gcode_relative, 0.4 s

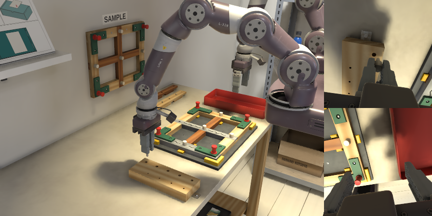R 356 -210 148, 0 0 -100, 0 -100 0, 94. L 452 354 70, -1 -1 -100, 0 -100 1, 14. Base. Camera -126 1135 647, 51 -76 -40, -83 -56 2

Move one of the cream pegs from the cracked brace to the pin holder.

T2 G91 G1 X-0.8 Y2.8 Z-0.5 A0.0 B0.0 C0.0 S0.0
